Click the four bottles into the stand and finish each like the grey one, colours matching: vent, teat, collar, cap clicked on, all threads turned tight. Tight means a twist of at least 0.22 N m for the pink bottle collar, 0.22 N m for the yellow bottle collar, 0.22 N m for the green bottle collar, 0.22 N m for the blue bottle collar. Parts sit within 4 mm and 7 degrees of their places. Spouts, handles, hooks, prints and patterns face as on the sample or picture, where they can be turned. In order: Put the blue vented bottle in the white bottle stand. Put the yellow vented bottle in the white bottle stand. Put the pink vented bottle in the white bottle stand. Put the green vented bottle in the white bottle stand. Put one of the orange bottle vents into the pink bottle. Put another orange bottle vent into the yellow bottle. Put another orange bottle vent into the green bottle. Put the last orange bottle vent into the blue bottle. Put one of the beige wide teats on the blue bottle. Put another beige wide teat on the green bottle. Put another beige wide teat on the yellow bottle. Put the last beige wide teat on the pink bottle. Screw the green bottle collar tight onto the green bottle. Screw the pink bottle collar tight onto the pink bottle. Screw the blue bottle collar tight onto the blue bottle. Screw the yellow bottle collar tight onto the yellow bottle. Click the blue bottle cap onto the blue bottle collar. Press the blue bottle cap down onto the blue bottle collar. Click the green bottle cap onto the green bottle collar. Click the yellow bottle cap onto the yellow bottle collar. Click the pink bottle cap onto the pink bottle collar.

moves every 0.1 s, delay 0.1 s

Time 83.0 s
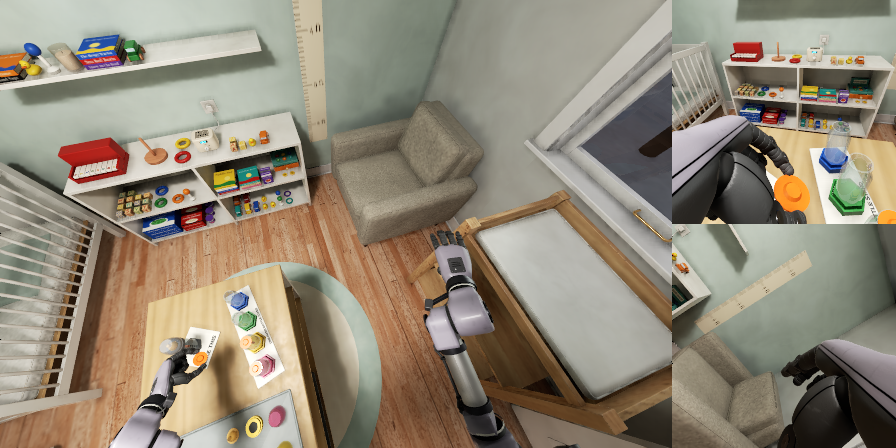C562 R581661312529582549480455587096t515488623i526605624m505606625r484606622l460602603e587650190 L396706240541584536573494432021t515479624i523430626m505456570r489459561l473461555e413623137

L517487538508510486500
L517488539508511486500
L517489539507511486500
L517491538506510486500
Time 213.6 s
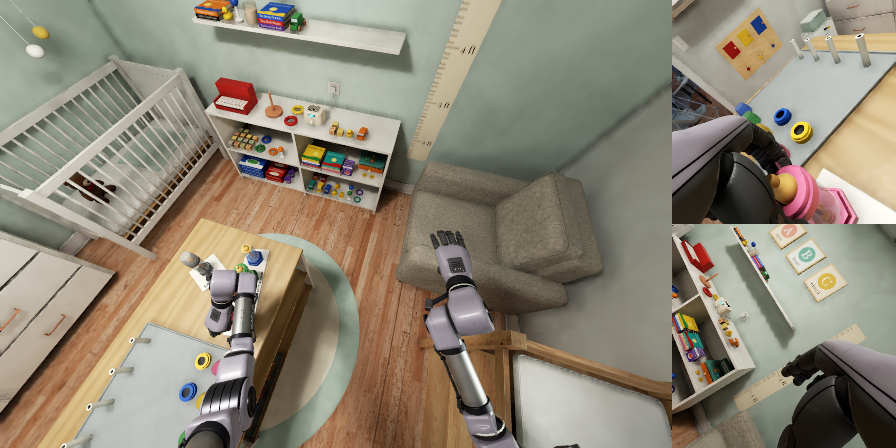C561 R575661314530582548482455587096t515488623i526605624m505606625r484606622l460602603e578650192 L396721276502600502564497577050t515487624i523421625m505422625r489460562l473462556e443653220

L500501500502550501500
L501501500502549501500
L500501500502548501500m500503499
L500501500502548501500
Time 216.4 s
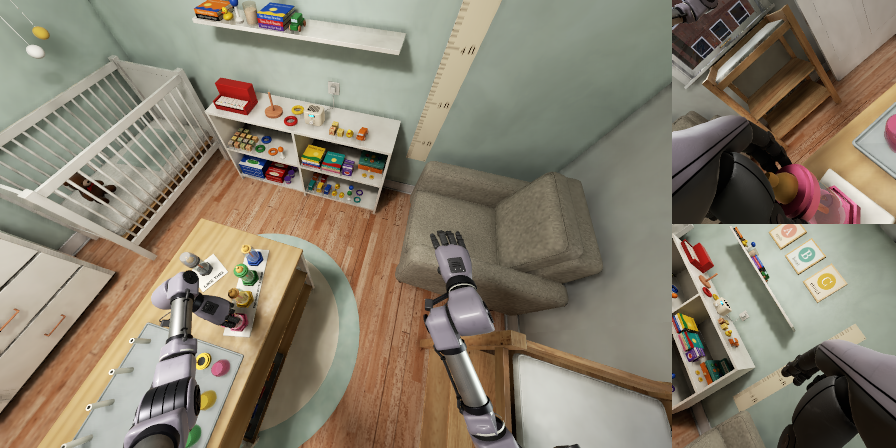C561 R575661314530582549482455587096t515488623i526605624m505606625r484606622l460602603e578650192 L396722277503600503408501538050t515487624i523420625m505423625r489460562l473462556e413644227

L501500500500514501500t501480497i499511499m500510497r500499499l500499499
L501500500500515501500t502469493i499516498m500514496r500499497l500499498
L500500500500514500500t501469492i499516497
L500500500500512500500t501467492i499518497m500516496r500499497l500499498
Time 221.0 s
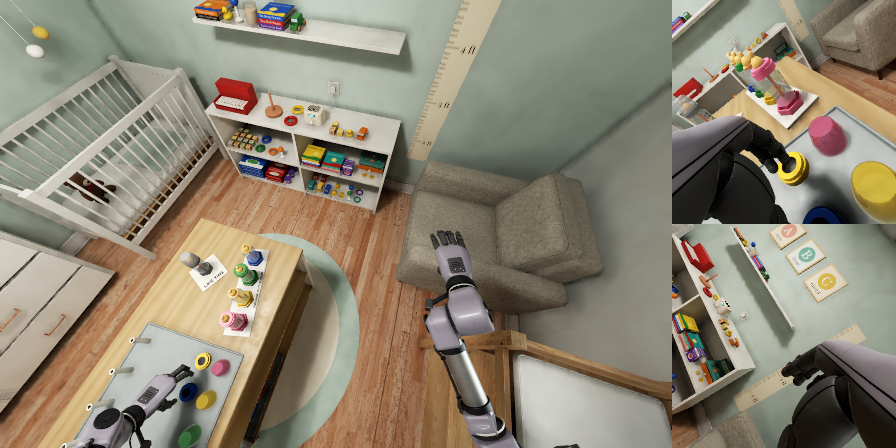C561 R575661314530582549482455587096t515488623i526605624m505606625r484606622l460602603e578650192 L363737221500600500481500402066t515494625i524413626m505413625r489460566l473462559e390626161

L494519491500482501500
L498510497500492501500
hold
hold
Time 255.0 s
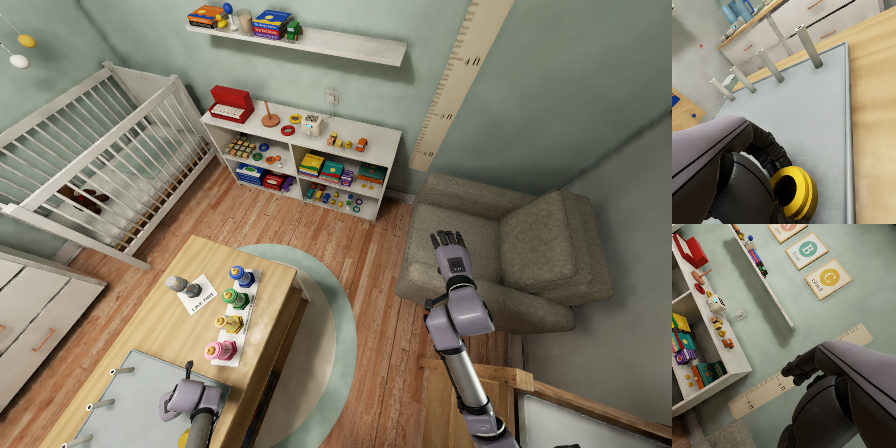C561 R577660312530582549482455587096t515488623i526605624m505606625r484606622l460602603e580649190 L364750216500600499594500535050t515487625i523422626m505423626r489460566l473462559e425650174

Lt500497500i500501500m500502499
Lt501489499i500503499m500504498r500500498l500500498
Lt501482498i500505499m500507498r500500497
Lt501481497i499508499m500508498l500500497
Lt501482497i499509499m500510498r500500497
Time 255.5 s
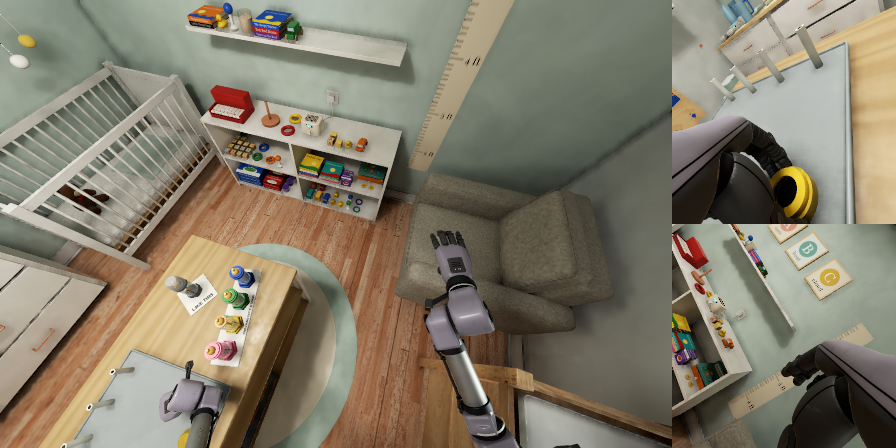C561 R577660312530582549482455587096t515488623i526605624m505606625r484606622l460602603e580649190 L364750216500600499594500535048t515486624i523422625m505423625r489460564l473462558e425650174

L500500501r500500497l500500498
Ll500500498
Lr500500497l500500498
hold
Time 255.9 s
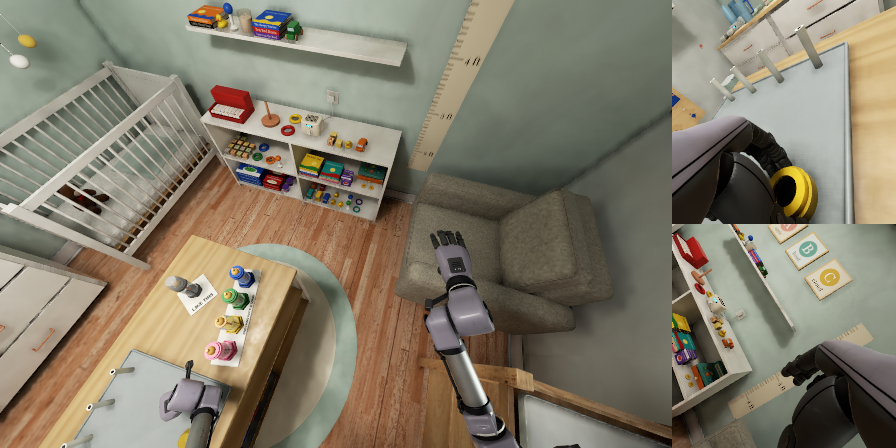C561 R577660313530582549482455587096t515488623i526605624m505606625r484606622l460602603e580649190 L364750216500600500594500535047t515485624i523423625m505423625r489460560l473462555e425650174

Lr500499497l500499498
hold
L500493500
L501480501500499500500r500499499l500499498
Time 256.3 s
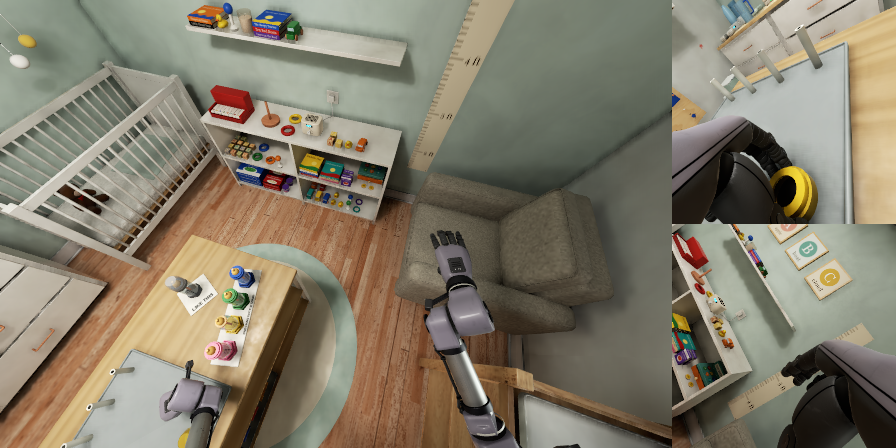C561 R577660313530582549482455587096t515488623i526605624m505606625r484606622l460602603e580649190 L364749216500600499593500535047t515485624i523423625m505423625r488459557l473461553e425650173

L502467504500497500500
L504457509500495500500
L507454516500495499500r500499499l500499499
L511455522500494499500
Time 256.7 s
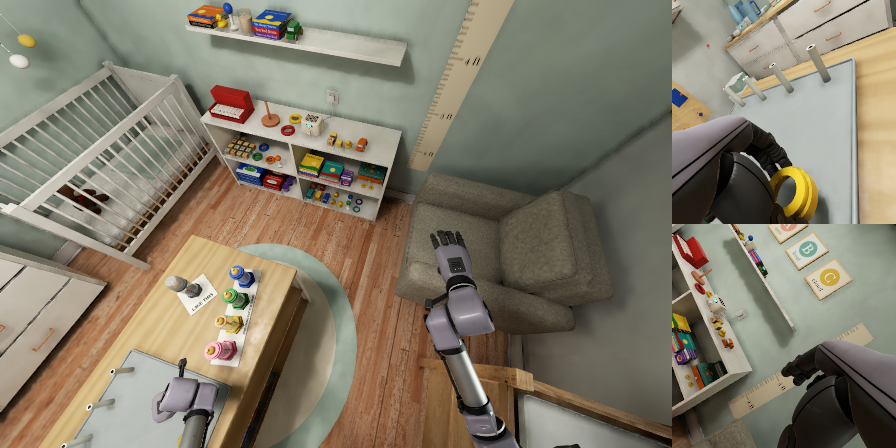C561 R577660312530582549482455587096t515488623i526605624m505606625r484606622l460602603e580649190 L365737218499600500592501539047t515485624i523423625m505423625r488458557l472461551e423647167

L514458527500494500500
L517461532500494500500
L519464536500494500500
L520467539499494500500
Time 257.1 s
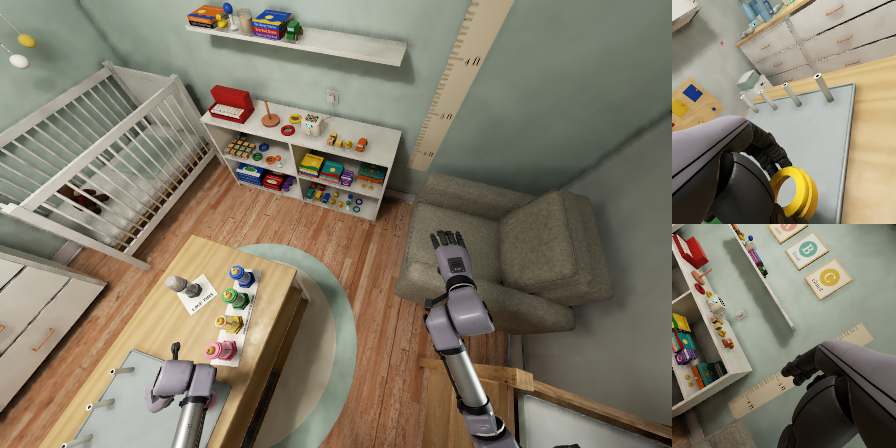C561 R577660312530582549482455587096t515488623i526605624m505606625r484606622l460602603e580649190 L370719229500600500588500547047t515485624i523423625m505423625r488457556l472460551e423647168

L521472540499493500500
L522475542500493500500
L522480543500494500500
L522484543500494499500
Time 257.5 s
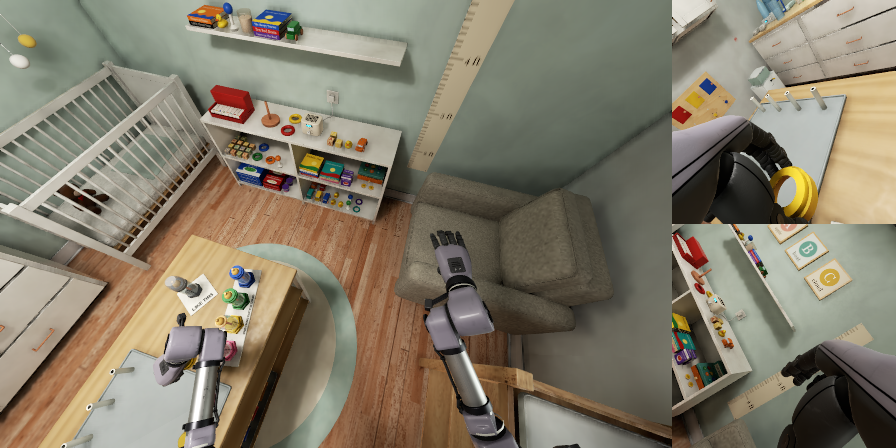C561 R577660313530582549482455587096t515488623i526605624m505606625r484606622l460602603e580649190 L381705248500600500583500556047t515485624i523423625m505423625r488457556l472460551e433654188

L523488545500494499500
L524494545500494500500
L521504539500495500500
L515513527500496500500
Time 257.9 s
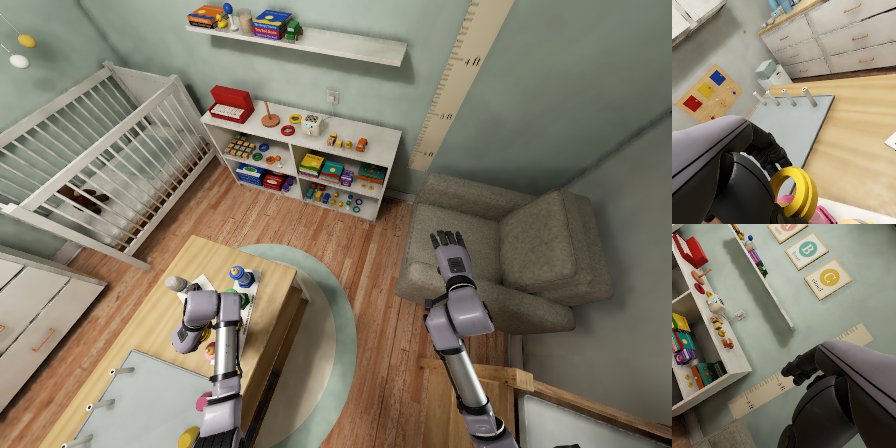C561 R577660313530582549482455587096t515488623i526605624m505606625r484606622l460602603e580649190 L389701264500600500578500563047t515485624i523423625m505423625r488457556l472460551e440655205

L507514513
L503508505500499500500
hold
hold
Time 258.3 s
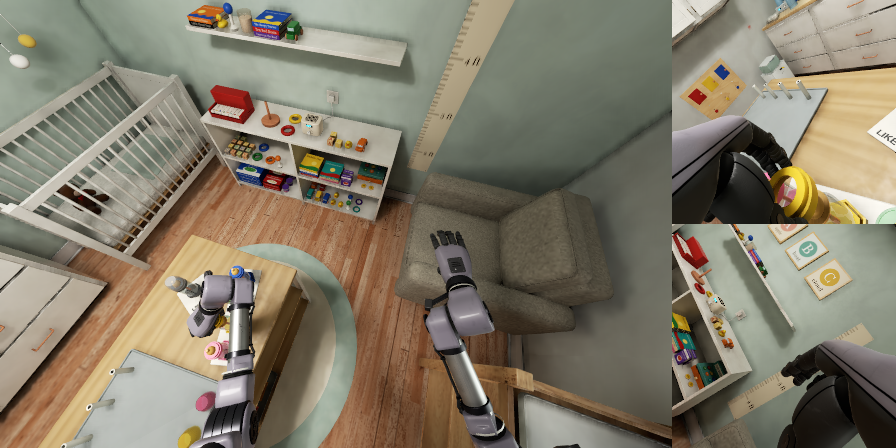C561 R577660313530582549482455587096t515488623i526605624m505606625r484606622l460602603e580649190 L394705272500600499575500566047t515485624i523423625m505423625r488457556l472460551e443653214

hold
L499513500501500500500
L499524501502500501500
L500527500
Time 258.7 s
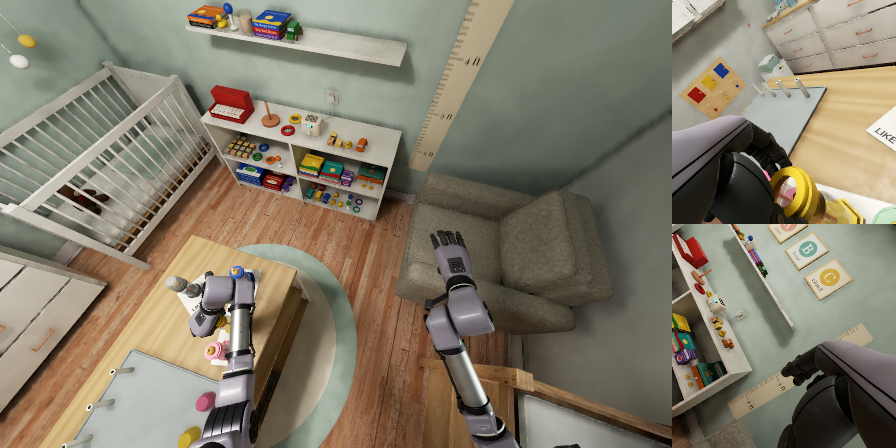C561 R577660313530582549482455587096t515488623i526605624m505606625r484606622l460602603e580649190 L394709272500600500575500566047t515485624i523423625m505423625r488457556l472460551e443653214

L500523500
L500518500
L500513500
L500508500
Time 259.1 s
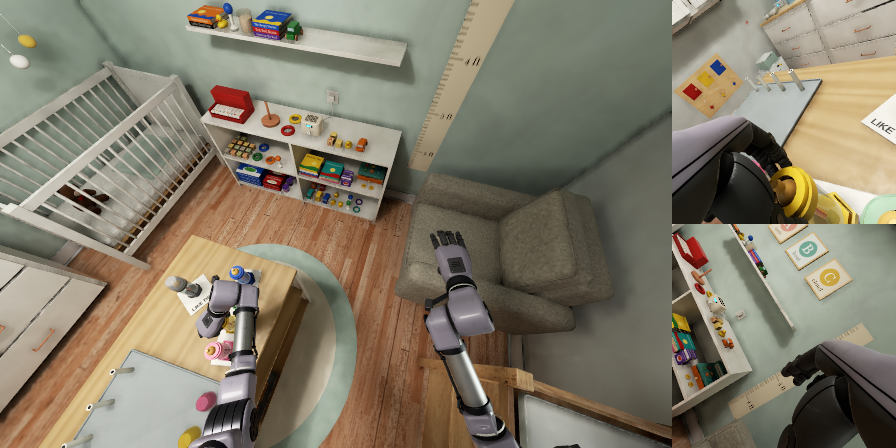C561 R577660312530582549482455587096t515488623i526605624m505606625r484606622l460602603e580649190 L394719272499600501575500566047t515485624i523423625m505423625r488457556l472460551e443653215

hold
hold
hold
L500500500500502500500t501486498i500506499m500507499
L500500500500504500500t500490499i500505499m500505499
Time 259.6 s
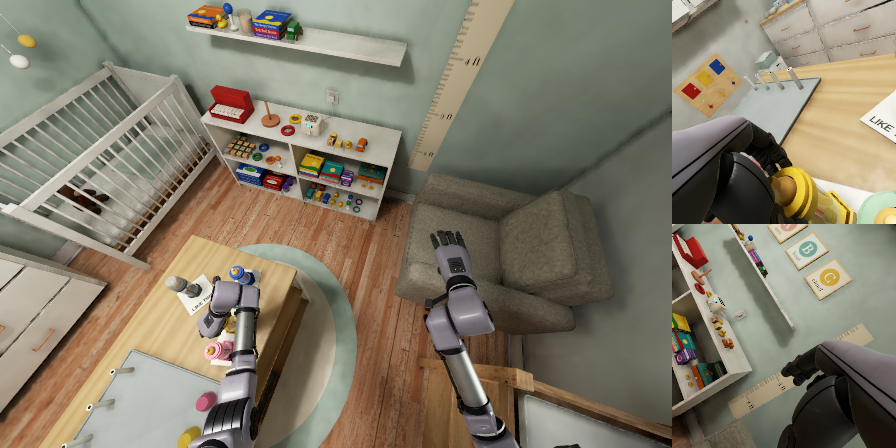C561 R577660313530582549482455587096t515488623i526605624m505606625r484606622l460602603e580649190 L393719273499600501576500565047t515486624i523423625m505423625r488457556l472460551e443653215

L500500500500506500500t500492500i500504500m500504500
L500500500500509500500t500494500i500503500r500500501l500500501
L500500501500514500500t500494500i500502500m500503500r500501502l500501502
L500501501500518500500t500495500r500501503l500501503
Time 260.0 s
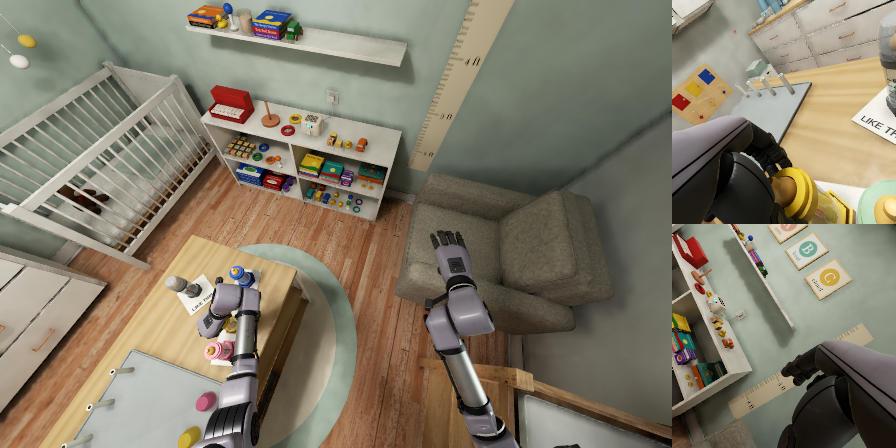C561 R577660313530582549482455587096t515488623i526605624m505606625r484606622l460602603e580649190 L393719273500600501583500556048t515487625i523423626m505423626r488457556l472460551e444654213

L500501501500522500500t500496500m500502500r500501503l500501503
L500501500500528500500i500502500r500501503
L501501500501538500500i500501500r500501503l500501502
L501501501501547500500t500496499m500502499l500501502
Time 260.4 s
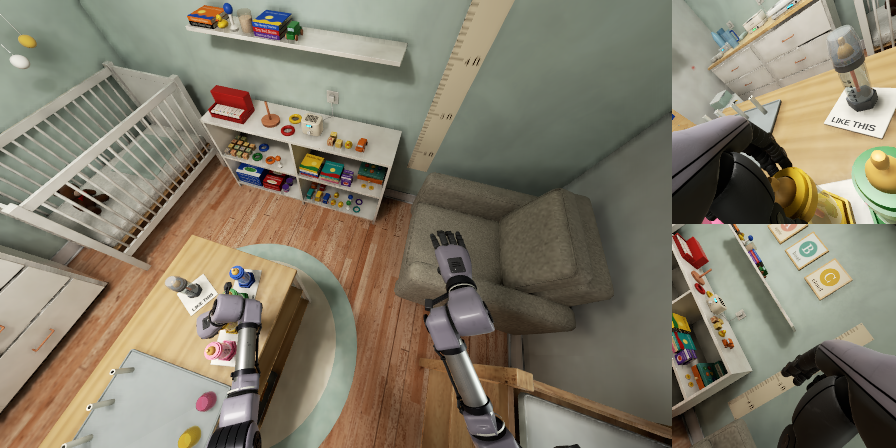C561 R577660313530582549482455587096t515488623i526605624m505606625r484606622l460602603e580649190 L393719273500600500597500523049t515487625i523422626m505423626r488459560l473461554e446655205

L501501500500552501500r500500502
L500501501500552501500t500497499
L500500501501552500500l500500501
L500500500501551500500
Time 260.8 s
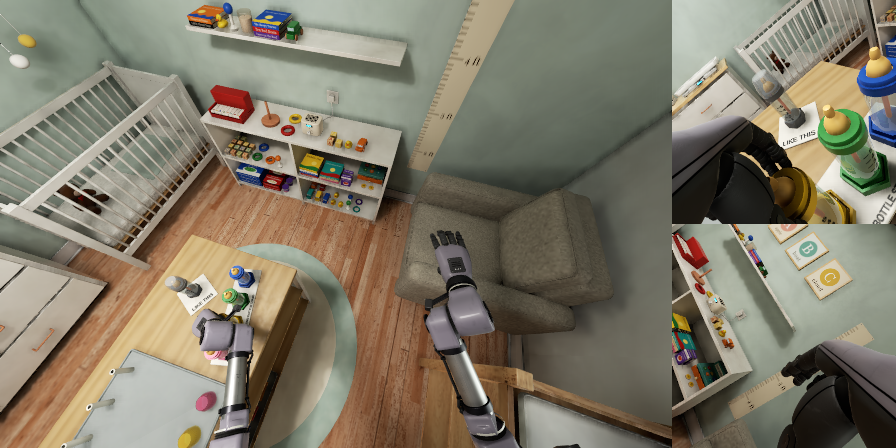C561 R577660312530582548482455587096t515488623i526605624m505606625r484606622l460602603e580649190 L394720273500600500587500450049t515487624i523422626m505422625r489459562l473462556e443655187

L501500500501552500500r500500501
L500500500500553500500
L500500500500551500500
L500500500500553500500
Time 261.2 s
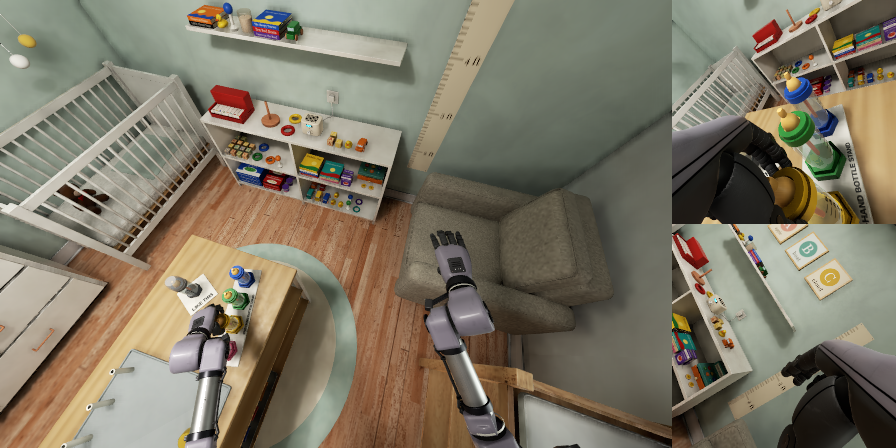C561 R577660313530582549482455587096t515488623i526605624m505606625r484606622l460602603e580649190 L394720273499600500528500404049t515487624i523422626m505422625r489459563l473462557e430652177

L500500500500552500500t500497500
L500499500500552499500
L501499500499552499500
L500500500499553499500
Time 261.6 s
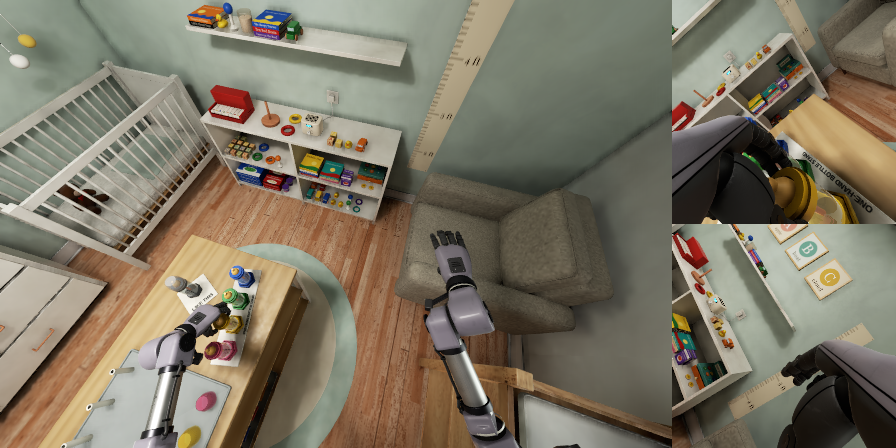C561 R577660312530582549482455587096t515488623i526605624m505606625r484606622l460602603e580649190 L394720273498600501454499411049t515487624i523422626m505423625r489459563l473462557e411646180

L500500500499552499500
L500499500499553499500
L501499500499552500500
L500499500499553500500
